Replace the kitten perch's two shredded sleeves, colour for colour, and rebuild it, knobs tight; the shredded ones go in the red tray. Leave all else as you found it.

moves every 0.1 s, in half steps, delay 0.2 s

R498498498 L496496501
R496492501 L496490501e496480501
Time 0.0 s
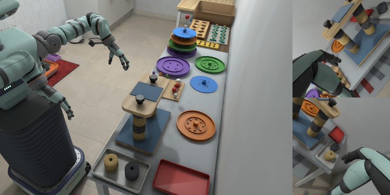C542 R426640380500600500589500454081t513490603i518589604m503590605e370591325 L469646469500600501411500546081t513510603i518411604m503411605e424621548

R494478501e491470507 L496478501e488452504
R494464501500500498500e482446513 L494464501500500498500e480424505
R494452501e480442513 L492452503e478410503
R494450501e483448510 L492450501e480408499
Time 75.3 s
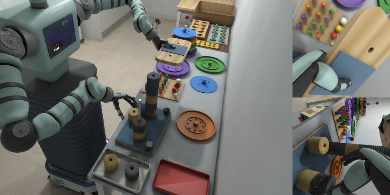C542 R487663404553577464556500583072t513497605i518582606m504582605e414622338 L538626478588500453500400500015t513475604i518447605m504447605e478589564

hold
R507510491
R518520483
R526526480
R528528480e508498503
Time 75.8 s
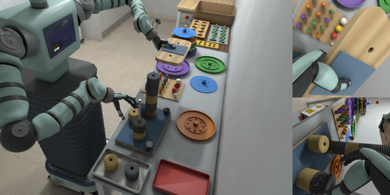C542 R488665403553577464556500583072t513497605i518582606m504582605e414622337 L538626478588500453500400500015t513475604i518447605m504447605e478589564

R528528480
R526526480t499502500i500498500m500497500
R520522483t499508500i500493500m500491500
R514516486t500511500i500489500m500488500
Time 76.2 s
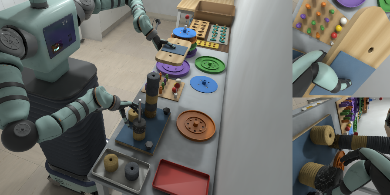C542 R495671398553577464556500583072t513497605i518582606m504581605e415622338 L539626478588500453500400500015t513475604i518447605m504447605e478589564

R507506493t500511500i500490500m500488501
Rt500509499i500490499m500495500
Rt500502500i500501500m500499500
Rt500509500i500498500m500498499
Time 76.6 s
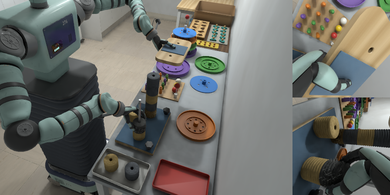C542 R498675396553577464556500583053t513506605i518572606m504571605e416622339 L539626478588500453500400500015t513475604i518447605m504447605e478589564

R498494500t501516499i500493500m500496499
R498474500t501517499i499490500m500494499
R498448500t500518498i499489499m500492499
R498424500t500518498i499489499m500491499
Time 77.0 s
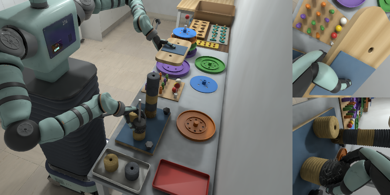C542 R498674396553577464556500583051t513508605i518572606m504571605e416622339 L539626478588500453500400500015t513475604i518447605m504447605e478589564

R498408500
R498402500m500493499
R498400500i500490499
R498400500
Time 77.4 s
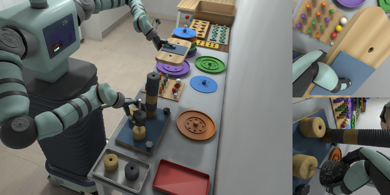C542 R498660396553577464556500583048t513509605i517570606m503569605e418613335 L539626478588500453500400500015t513475604i518447605m504447605e478589564

R498400500
R498404500e507428491
R498410498
R508432487500504500500
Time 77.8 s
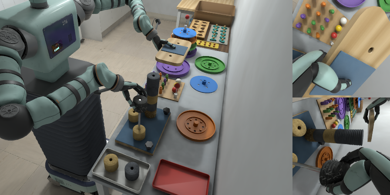C542 R498636396553577464556500583048t513509605i518569605m503569605e421595333 L539626478588500453500400500015t513475604i518447605m504447605e478589564

R520460471500506500500
R535488449500512500500
R549510431500516500500 Lt499487496m500507497
R552532426500516500500
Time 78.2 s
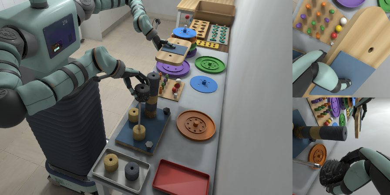C542 R502624392552577462559500581048t513509605i518569605m503569605e420588332 L538626478588500453500400500015t513475604i518447605m504447605e478589564

R551548428500516498500
R548558435500514498500
R546564437500514498500
R544568437500514498500
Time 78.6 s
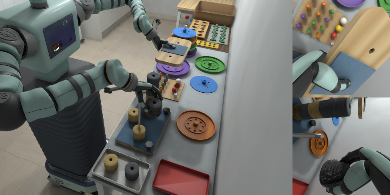C542 R512631378547577457567500574048t513509605i518569605m503569605e420592332 L539626478588500453500400500015t512475604i518447605m504447605e478589564

R544570439498514500500
R544570439498514500500
R544568439500514498500
R542568440500514498500
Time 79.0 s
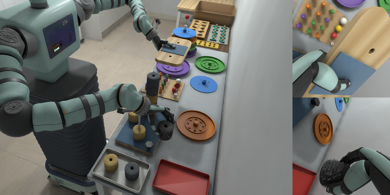C542 R524648362542577452575500566048t513509605i518569605m503569605e425603336 L538626478588500453500400500015t512475604i518447605m504447605e478589564

R542570440498512498500
R542570442498512498500 Lt502486496i500510497
R539570446500512500500
R527574464500510500500
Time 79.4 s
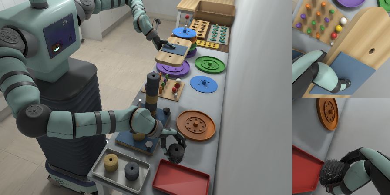C542 R534661350538577448581500559048t513509605i518569605m503569605e430608341 L539626478588500453500400500015t512475604i518447605m504447605e478589564

R513572480
R501560492498502498500
R498542500
R496522503
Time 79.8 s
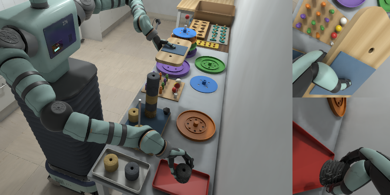C542 R540678341534577446585500553048t513509605i518569605m503569605e438615352 L539626478588500453500400500015t512475604i518447605m504447605e478589564

hold
hold
R494496503t499518497
hold
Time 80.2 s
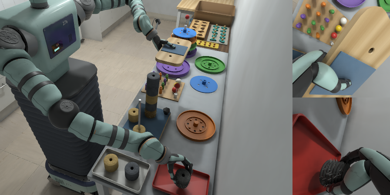C542 R541684341534577445585500553048t513509605i518569605m503569605e440619357 L539626478588500453500400500015t512475604i518447605m504447605e478589564

hold
hold
hold
R494496503
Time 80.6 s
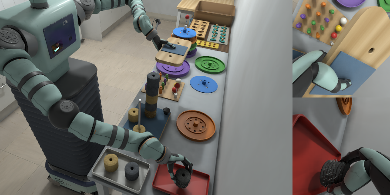C542 R541684341534577445585500553047t511509604i518569605m503569605e440619357 L539626478588500453500400500015t512475604i518447605m504447605e478589564

R492496503
Rt502518498
hold
hold
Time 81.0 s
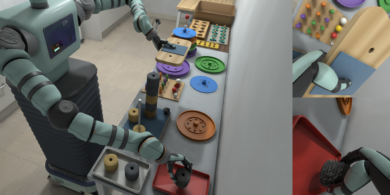C542 R540684341534577445585500553047t511509604i518569605m503569605e440619356 L539626478588500453500400500015t512475604i518447605m504447605e478589564

R496516503
R494536503
R494534503
R496522503
